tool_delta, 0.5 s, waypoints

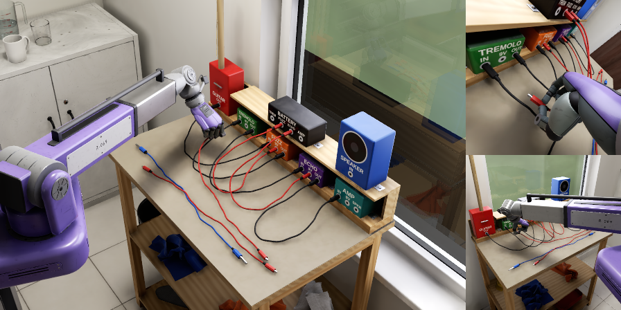R -70 1158 1621, -3 99 14, 77 11 -63, 0, tips 18 37 105, 19 55 104, 7 33 70, -8 29 64, -17 31 57. Base. Camera 2053, 0 61 80, 100 0 0

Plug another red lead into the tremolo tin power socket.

R523517505499503530501t503524480i506477478m500500500r500500499l500500501 B500500500
